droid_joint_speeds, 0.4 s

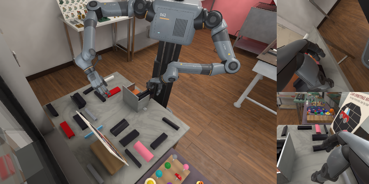R joints 35 84 -57 99 131 -40 -28, 499 -292 179, -27 41 -87, 84 54 -1, 71, tips 17 2 124, 28 90 125, 6 90 124, -13 40 67. L joints 25 44 -74 124 53 -51 -51, 297 -29 77, 19 -10 -98, 51 86 1, 65, tips 17 -6 124, 27 -87 125, 6 -87 125, -13 -40 66. Torso joints 854. Base. Camera 1138 67 854, -70 -17 -69, -29 95 6

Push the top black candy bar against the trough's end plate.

[0.00, 0.01, 0.00, 0.02, 0.00, 0.01, 0.01, 0.26, 0.000, 0.000, 0.000, 0.000, 0.000, 0.000, 0.000, 0.000, 0.000, 0.000, 0.000, 0.000, -0.04, 0.17, 0.01, 0.03, 0.07, 0.12, -0.15, 0.33, 0.000, 0.000, 0.000, 0.000, 0.000, 0.000, 0.000, 0.000, 0.000, 0.000, 0.000, 0.000, 0.000, 0.000, 0.000, 0.000]
